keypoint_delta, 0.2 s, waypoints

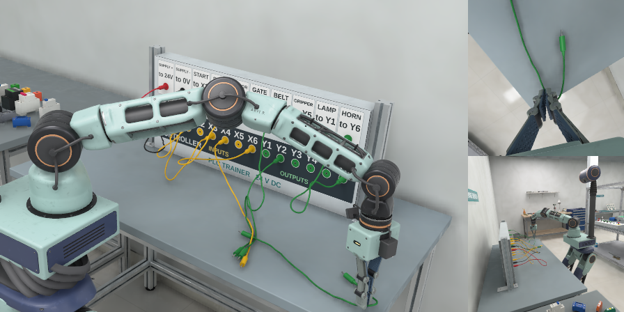R 325 755 973, 3 100 -4, 81 0 59, 2. Base. Camera 796, 2 41 91, 100 -6 0

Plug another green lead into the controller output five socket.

R524501502525496477516496473 B500500500
